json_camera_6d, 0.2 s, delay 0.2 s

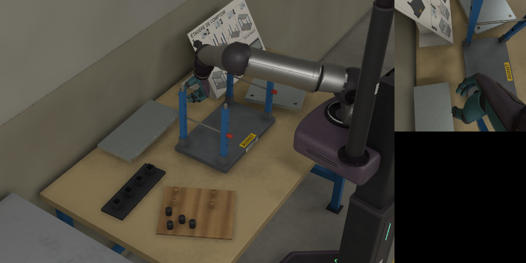R -42 -135 2366, -71 53 47, 67 31 68, 32, tips 15 23 124, 24 70 126, 6 70 125, -9 40 65, -21 39 59. Base. Camera 1564, 0 -77 -63
{"arm": {"position": [-0.042, -0.135, 2.366], "rotation": [-0.215, -0.793, 0.570, 0.670, 0.305, 0.677], "gripper": 0.032, "thumb": [0.015, 0.023, 0.124], "index": [0.024, 0.070, 0.126], "middle": [0.006, 0.070, 0.125], "ring": [-0.009, 0.040, 0.065], "little": [-0.021, 0.039, 0.059]}, "base": [0.000, 0.000, 0.000]}

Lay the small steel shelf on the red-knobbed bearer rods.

{"arm": {"position": [-0.088, -0.066, 2.396], "rotation": [0.011, -0.645, 0.764, 0.534, 0.650, 0.541], "gripper": 0.026, "thumb": [0.015, 0.028, 0.124], "index": [0.024, 0.067, 0.125], "middle": [0.006, 0.067, 0.125], "ring": [-0.010, 0.040, 0.064], "little": [-0.021, 0.039, 0.058]}, "base": [0.000, 0.000, 0.000]}
